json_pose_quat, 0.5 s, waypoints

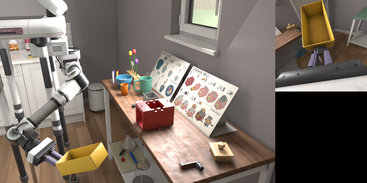R 180 -694 103, 76 -53 -38, -58 -82 0, 17. Base. Camera 272 -1487 716, 24 89 -39, 96 -27 -1
{"arm": {"position": [0.180, -0.694, 0.103], "rotation": [0.168, 0.791, -0.251, 0.532], "gripper": 0.017}, "base": [0.000, 0.000, 0.000]}

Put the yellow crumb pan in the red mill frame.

{"arm": {"position": [0.180, -0.693, 0.103], "rotation": [0.169, 0.790, -0.250, 0.533], "gripper": 0.000}, "base": [0.042, 0.083, 0.033]}
